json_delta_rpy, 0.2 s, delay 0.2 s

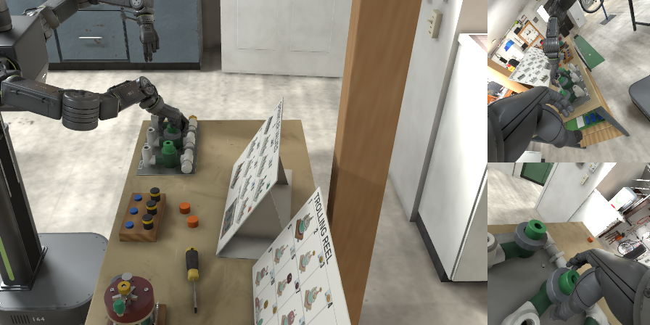R 552 -37 67, 0 -1 -100, 95 31 0, 71, tips 10 -2 104, 21 81 106, 6 81 105, -8 34 53, -18 33 47. L 443 281 203, 1 0 -100, -26 97 0, 31, tips 13 -17 105, 20 -61 105, 6 -61 105, -9 -34 55, -18 -32 50. Base. Camera 745 -1588 995, 3 82 -56, 100 -3 1

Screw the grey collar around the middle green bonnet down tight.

{"right": {"position": {"x": -0.8, "y": -0.5, "z": 10.2}, "grip": 0.85, "thumb": {"thumb_x": 0.4, "thumb_y": 1.5, "thumb_z": 0.1}, "ring": {"ring_x": 0.1, "ring_y": -0.1, "ring_z": 1.4}}}
